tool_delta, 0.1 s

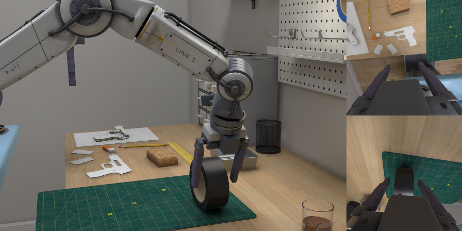R 82 327 916, -13 92 36, -95 0 -32, 80. L -288 143 1249, 0 100 0, 23 0 -97, 80. Camera 409, 0 20 98, 100 2 0

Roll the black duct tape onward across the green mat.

R499500498500500500500 L500500500
